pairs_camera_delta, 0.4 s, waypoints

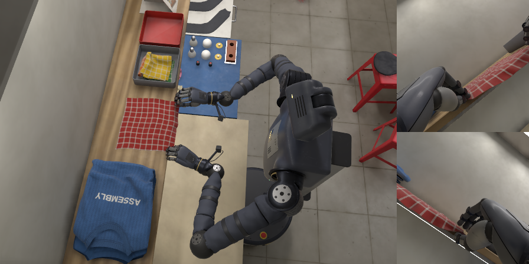R -91 -131 1544, -88 22 42, -47 -30 -83, 15, tips 15 31 124, 21 61 125, 4 61 125, -13 61 122, -28 62 110. L -118 79 1451, -72 -8 69, 53 58 62, 0, tips 11 -47 123, 21 -48 125, 4 -53 128, -12 -47 121, -27 -49 109. Base. Camera 1784, 1 -39 -92

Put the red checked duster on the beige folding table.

R: position x=+1 y=-1 z=-4 rotation rx=+0.3 ry=+2.2 rz=-0.9 grip=-14 thumb thumb_x=+0 thumb_y=+8 thumb_z=+0 index index_x=+0 index_y=-8 index_z=+0 middle middle_x=+0 middle_y=-8 middle_z=+0 ring ring_x=+0 ring_y=-10 ring_z=+0 little little_x=+0 little_y=-10 little_z=-1 | L: position x=-1 y=+1 z=+2 rotation rx=-0.1 ry=+0.2 rz=-0.1 thumb thumb_x=+6 thumb_y=-15 thumb_z=-6 index index_x=-1 index_y=+10 index_z=-4 middle middle_x=+1 middle_y=+10 middle_z=-5 ring ring_x=+0 ring_y=+1 ring_z=+0 little little_x=+0 little_y=+0 little_z=+0 | base forward=+0 left=+0 turn_left=+0.0
